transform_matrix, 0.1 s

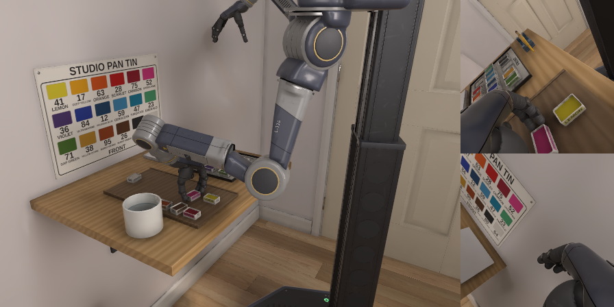R 366 -383 409, 0 0 -100, 100 0 0, 96, tips 15 -12 123, 21 106 124, 4 106 125, -13 107 122, -28 104 102. L 380 129 27, -1 -2 -100, 47 88 -2, 44, tips 15 -17 124, 24 -76 126, 6 -77 125, -10 -40 66, -21 -39 60. Base. Camera 117 965 495, 17 -91 -37, -98 -18 0
right matrix: 0.000 1.000 -0.002 0.366 1.000 0.000 0.002 -0.383 0.002 -0.002 -1.000 0.409; gripper: 0.096; thumb: 0.015 -0.012 0.123; index: 0.021 0.106 0.124; middle: 0.004 0.106 0.125; ring: -0.013 0.107 0.122; little: -0.028 0.104 0.102
left matrix: -0.881 0.474 -0.011 0.380 0.474 0.881 -0.015 0.129 0.003 -0.019 -1.000 0.027; gripper: 0.044; thumb: 0.015 -0.017 0.124; index: 0.024 -0.076 0.126; middle: 0.006 -0.077 0.125; ring: -0.010 -0.040 0.066; little: -0.021 -0.039 0.060
base: 0.000 0.000 0.000

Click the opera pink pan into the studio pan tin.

right matrix: 0.000 1.000 -0.002 0.366 1.000 0.000 0.001 -0.383 0.001 -0.002 -1.000 0.409
left matrix: -0.881 0.472 -0.010 0.380 0.472 0.881 -0.016 0.129 0.001 -0.019 -1.000 0.027; gripper: 0.037; thumb: 0.015 -0.022 0.124; index: 0.024 -0.070 0.125; middle: 0.006 -0.069 0.125; ring: -0.010 -0.040 0.065; little: -0.021 -0.039 0.059
